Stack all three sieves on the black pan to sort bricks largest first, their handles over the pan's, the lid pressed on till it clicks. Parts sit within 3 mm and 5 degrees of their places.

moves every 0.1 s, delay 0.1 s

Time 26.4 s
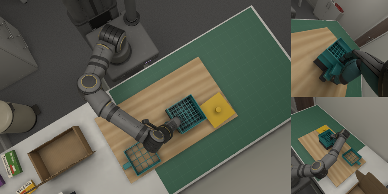C582 R528734256502600501585498553036t512512604i518560605m503561605e445694288

R500496500i500501500m500502500
R500490500t500499500i500502500m500502500
R500484500t500498500i500502500m500502500
R500477500t500495500i500507500m500507500
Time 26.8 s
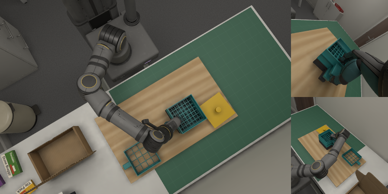C582 R528733256502600501585498553040t512510604i518562606m503563605e445693288

R500473499t500490500i500513500m500512500
R500476500t500493500i500512500m500511500
R500482500m500507500
R500490500
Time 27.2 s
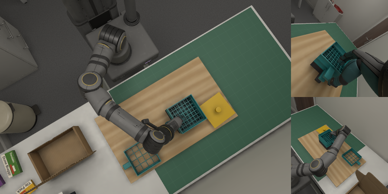C582 R528724256502600501585498553059t512502605i518574606m503573605e447690289

R500494499t501500500
Rm500501500
hold
hold
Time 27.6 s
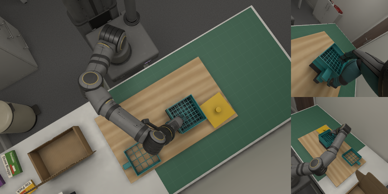C582 R528721256502600501585498553062t513502604i518576606m503576605e448690289

B500501500
B500509500
B501524501
B501540501
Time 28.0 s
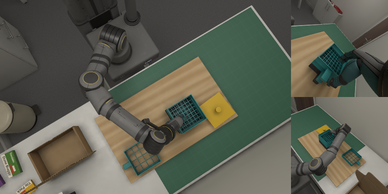C582 R529721257503600501585497553062t513502604i518576606m503577605e449690290

B501550501
B501552501
B501547501
B500537500
